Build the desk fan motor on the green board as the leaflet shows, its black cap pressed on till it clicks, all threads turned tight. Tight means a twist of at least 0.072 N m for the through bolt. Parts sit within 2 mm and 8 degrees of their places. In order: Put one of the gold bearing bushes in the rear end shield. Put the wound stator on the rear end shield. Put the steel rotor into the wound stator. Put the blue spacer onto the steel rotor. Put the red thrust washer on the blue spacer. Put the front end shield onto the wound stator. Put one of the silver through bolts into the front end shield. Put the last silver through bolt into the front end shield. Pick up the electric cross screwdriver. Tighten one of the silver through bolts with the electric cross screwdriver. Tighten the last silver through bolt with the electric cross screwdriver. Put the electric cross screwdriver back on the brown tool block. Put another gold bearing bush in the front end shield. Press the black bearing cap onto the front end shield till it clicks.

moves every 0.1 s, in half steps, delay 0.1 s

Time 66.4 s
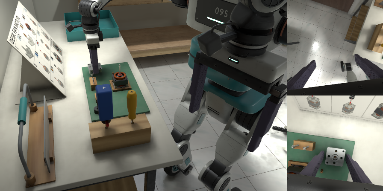C537 R454655497500600500473500596072e489574562 L544591339500600500435500576128e617536352

hold
hold
R500494500
R500484500
R500464500
R501442498
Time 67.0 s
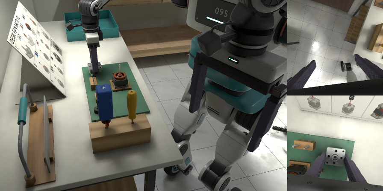C537 R454653497500600500473500596057e489574562 L544591339500600500435500576128e617536352

R511428492
R526426479
R541432466
R555440455e485478480
R562448450e483472476
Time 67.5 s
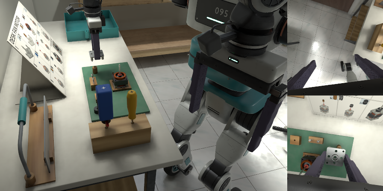C537 R459635492500600500473500596057e488572561 L544591339500600500435500576128e617536352

R564450449
R564456449
R565470447
R558492452
R546516464
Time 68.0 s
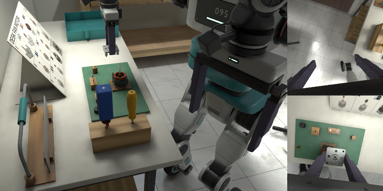C537 R476622478499600501473499596057e482564552 L544591339500600500435500576128e617536352

R529530476
R512530488
R504520495
hold
hold
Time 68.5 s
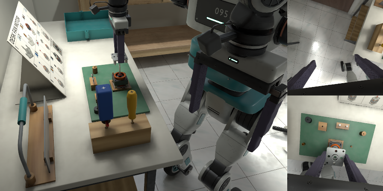C537 R484628472500600500473500596057e479563547 L544591339500600500435500576128e617536352

R499500502
hold
hold
hold
R498510499
R498522499
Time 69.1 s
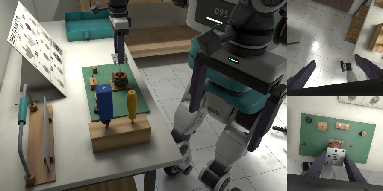C537 R484628473500600500473500596057e479563548 L544591339500600500435500576128e617536352

R498530499e500498500
R499534497e499500502
R501530498
R502526501
R500532500
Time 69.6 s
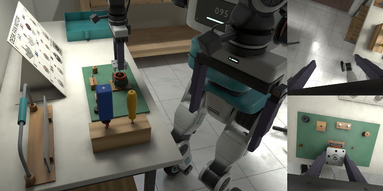C537 R483636472500600500473500596057e479564547 L544591339500600500435500576128e617536352

R500542500
R500538500
R500530500
R500522500
R500516500
